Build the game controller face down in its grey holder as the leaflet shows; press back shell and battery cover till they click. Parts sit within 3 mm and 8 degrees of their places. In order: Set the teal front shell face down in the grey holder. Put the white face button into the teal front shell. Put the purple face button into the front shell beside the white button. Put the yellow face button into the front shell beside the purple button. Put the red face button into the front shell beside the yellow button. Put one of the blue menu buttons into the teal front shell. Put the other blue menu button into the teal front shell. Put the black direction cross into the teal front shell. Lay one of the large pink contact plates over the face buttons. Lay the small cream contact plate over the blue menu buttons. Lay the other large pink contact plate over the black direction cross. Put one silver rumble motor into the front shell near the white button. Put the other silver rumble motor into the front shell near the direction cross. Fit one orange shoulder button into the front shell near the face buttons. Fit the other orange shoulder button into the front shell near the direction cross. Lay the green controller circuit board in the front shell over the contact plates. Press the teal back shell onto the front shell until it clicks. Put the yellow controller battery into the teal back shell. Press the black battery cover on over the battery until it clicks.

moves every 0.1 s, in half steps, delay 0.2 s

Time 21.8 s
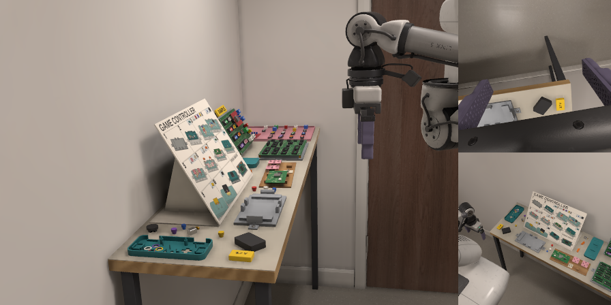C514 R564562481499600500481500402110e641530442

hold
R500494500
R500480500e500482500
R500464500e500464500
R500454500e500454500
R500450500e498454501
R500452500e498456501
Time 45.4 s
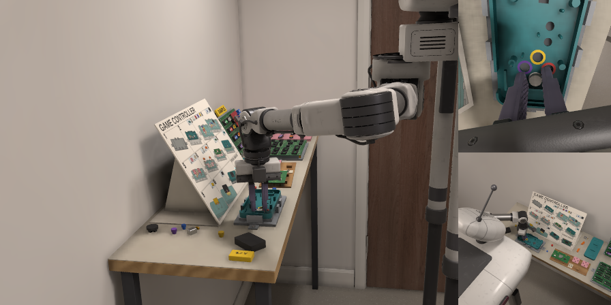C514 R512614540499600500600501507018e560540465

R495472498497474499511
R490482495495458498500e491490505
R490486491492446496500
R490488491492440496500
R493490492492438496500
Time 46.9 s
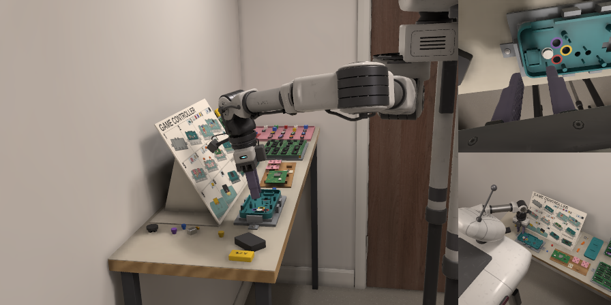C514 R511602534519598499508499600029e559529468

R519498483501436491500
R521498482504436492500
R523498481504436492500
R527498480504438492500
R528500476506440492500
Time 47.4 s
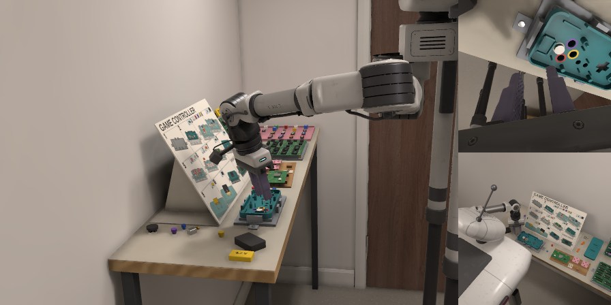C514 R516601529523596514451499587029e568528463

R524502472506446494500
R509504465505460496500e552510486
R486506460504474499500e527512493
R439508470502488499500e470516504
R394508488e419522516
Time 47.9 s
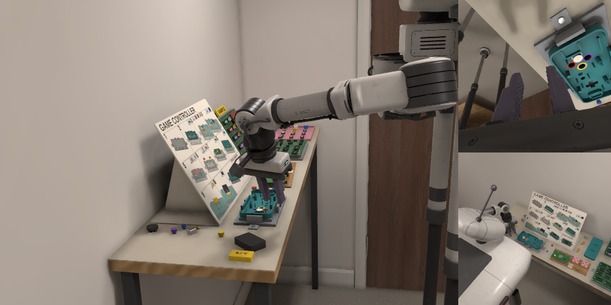C514 R520602521518594529417499556029e584528458

R374508504
R371508513
R372508517
R372506521
R374508522
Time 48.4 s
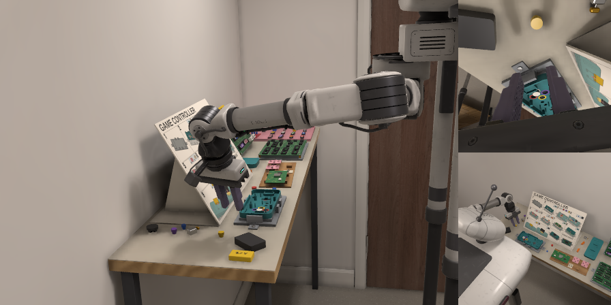C514 R492604520518594530415500553029e565533464

R383508522
R403508519
R427508515
R460506507
R486502503
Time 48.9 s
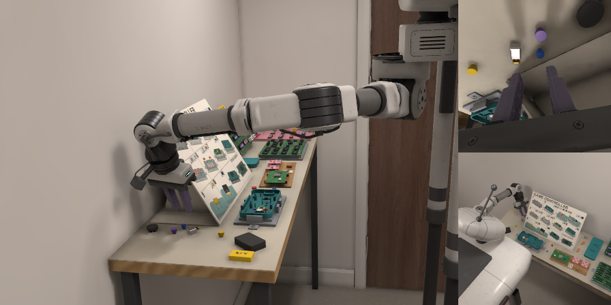C514 R463606525518594530415500553029e540538480

R498500501
hold
R500502500
R498510494
R499522490
R496530489
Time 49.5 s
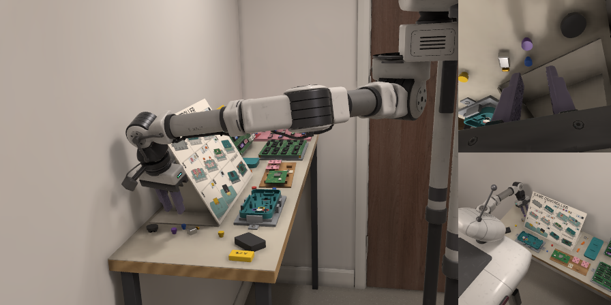C514 R460606526518594529415499553029e536540484

R497532491
R498528494
R499522498
R500516500
R500512500
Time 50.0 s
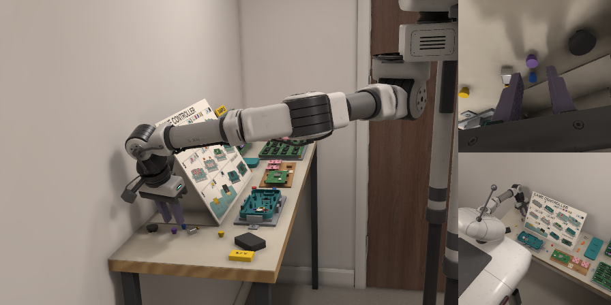C514 R459614523518594529415500553029e535544485

R500510500
R500508500
hold
hold
R500500500500498500483
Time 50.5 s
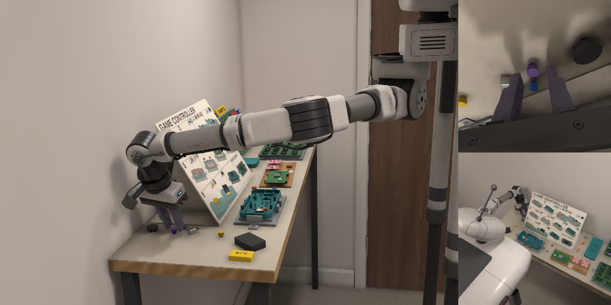C514 R459617523518594529415500553029e535545485

hold
hold
hold
hold
hold
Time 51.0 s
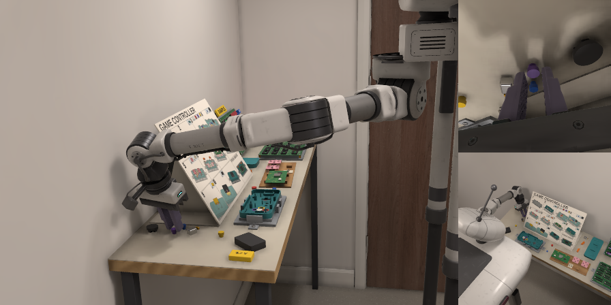C514 R459617523518594529415500552014e535545485

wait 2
R500478500
R506458500500502500500
R542452494500508500500
R582460486500514500500
R610470483500520500500
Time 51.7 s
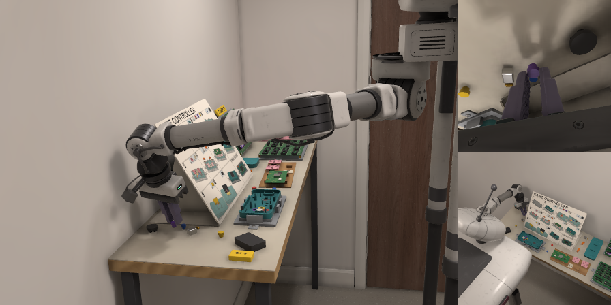C514 R461611523518594529415499553014e536543484

R624478484500526500500
R630484489499534498500
R629486493499544498500e576484457
R619486501501554497500
R604488508501560497500
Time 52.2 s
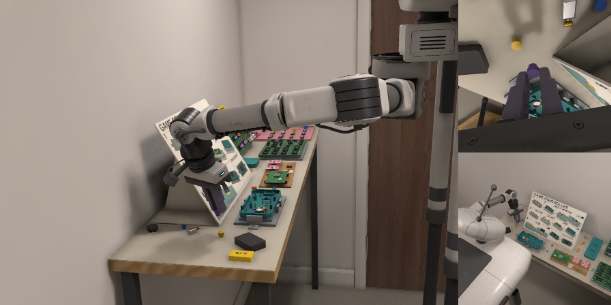C514 R491605520523594523430499572014e555534469

R579490515499564498500
R557492518500566500500
R536494524502566499500
R522496526499566498500
R512498530499564498500
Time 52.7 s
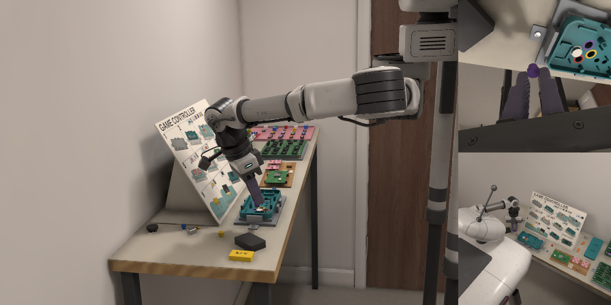C514 R513602523532594507479499598014e565531464

R504500530500564500500
R500502532500564500500
R497504533500564500500
R497506533499564498500
R494506532500562500500
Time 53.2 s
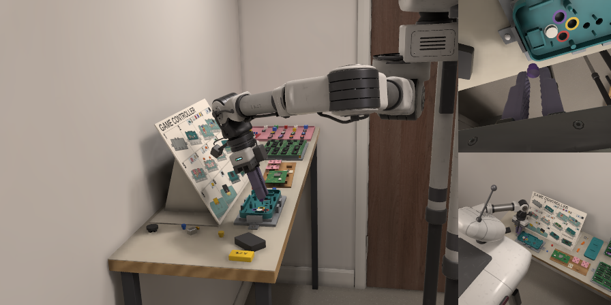C514 R515602531531594487538500592014e555530470

R490508531500560500500
R486512532500558500500
R483516529500548500500
R483518523500536500500
R489514512500518500500
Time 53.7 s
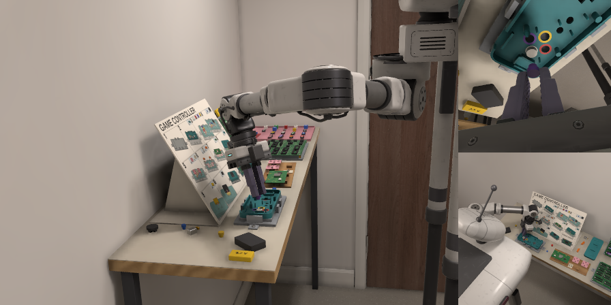C514 R512604540520594472582500558014e544530478

hold
R500502500501500502500
hold
hold
hold
